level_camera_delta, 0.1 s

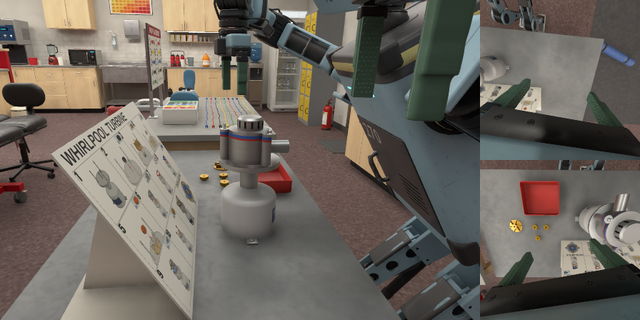R -15 76 785, 0 100 0, 33 0 -94, 110. L 123 27 260, 0 100 0, -4 0 -100, 110. Base. Camera 375, 0 32 95, 100 -1 0

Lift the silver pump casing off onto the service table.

R514500441500510500500 L500500500500500500500
